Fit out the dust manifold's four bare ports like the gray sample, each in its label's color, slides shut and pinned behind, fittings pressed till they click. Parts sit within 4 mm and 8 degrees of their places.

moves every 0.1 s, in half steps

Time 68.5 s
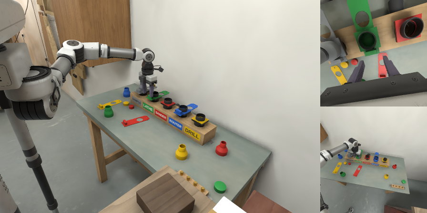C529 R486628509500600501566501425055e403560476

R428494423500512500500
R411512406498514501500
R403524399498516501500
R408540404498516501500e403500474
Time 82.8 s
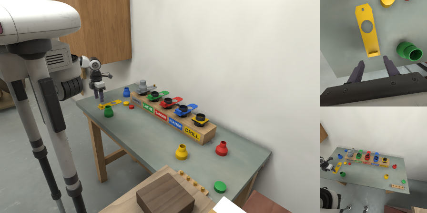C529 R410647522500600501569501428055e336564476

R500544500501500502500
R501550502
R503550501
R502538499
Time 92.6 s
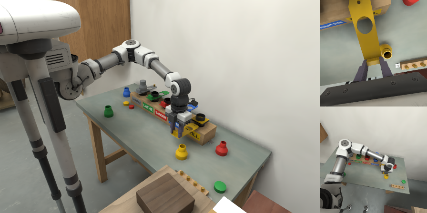C529 R525638427500600501569501428033e468561494

R503498503
R501496502
R500494500
R500494500
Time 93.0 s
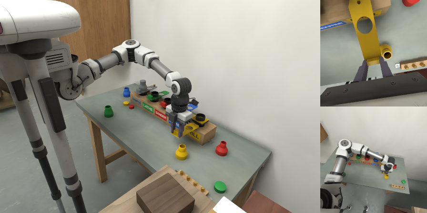C529 R526637427500600501569501428033e468561494

R500494500
R501494502
hold
R501496502
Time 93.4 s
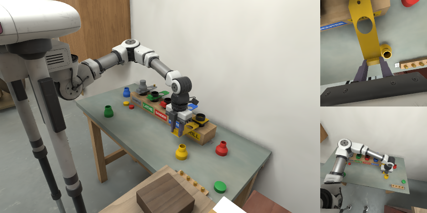C529 R526636427500600500569501428033e468561495

R503498501501500497500
hold
hold
R496500495
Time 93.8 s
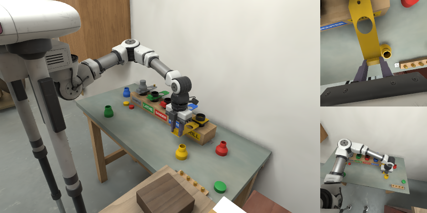C529 R526636427500600500569500428033e468561495

R491500491
R491498489503502497500
R495498494506500495500
R497500499506500495500
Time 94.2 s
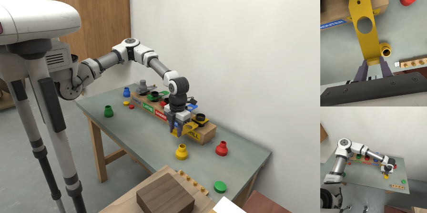C529 R524635425503600503569500428033e468559494

R501500502506500495500
hold
R500500500501500497500
hold
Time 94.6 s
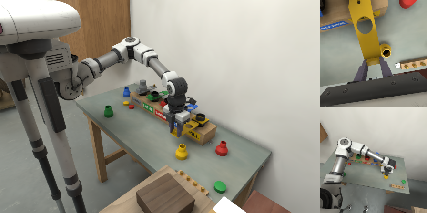C529 R524636425505600506569500428033e468558493

hold
R501500502
R503500503
R504500505
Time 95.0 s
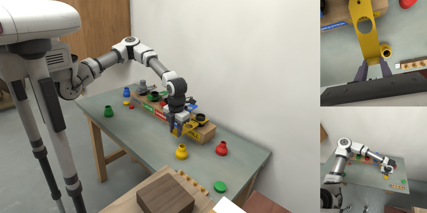C529 R525636426506600506569500428033e468558493

R504500505
R504500505
R504502505
R503504503
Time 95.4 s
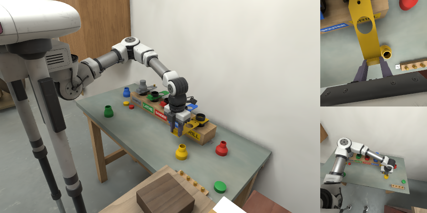C529 R525636427506600506569500428033e468558494

R503504503
R503506503
R501506502
hold
